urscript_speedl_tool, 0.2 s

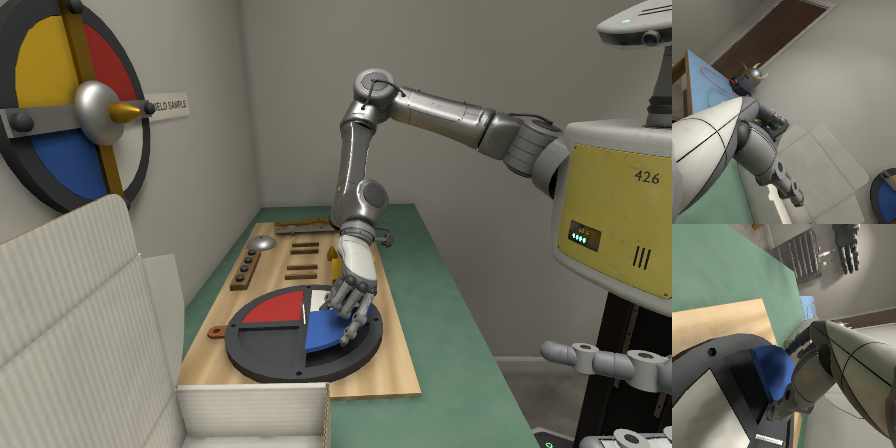R -16 386 564, -52 83 -21, 30 -5 -95, 59, tips 10 -1 134, 17 100 135, 7 48 72, -11 46 64. L 157 203 203, -94 -2 33, 33 9 94, 104, tips 9 10 133, 25 -112 135, 6 -113 135, -11 -113 131. Base. Camera 452, -1 34 94, 100 4 0

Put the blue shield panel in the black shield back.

speedl(in_tool([0.010, -0.001, 0.012, 0.00, -0.02, 0.01]), a=5) # right
rq_move(146) # right
set_thumb([0.003, -0.007, 0.000]) # right
set_index([0.000, 0.006, -0.002]) # right
set_middle([-0.001, -0.003, 0.014]) # right
set_ring([0.000, -0.002, 0.005]) # right
speedl(in_tool([0.000, 0.001, 0.002, 0.00, 0.00, 0.00]), a=5) # left
rq_move(0) # left
set_thumb([0.000, 0.000, 0.000]) # left
set_index([0.000, 0.000, 0.000]) # left
set_middle([0.000, 0.000, 0.000]) # left
set_ring([0.000, 0.000, 0.000]) # left
set_base([0.000, 0.000, 0.00])
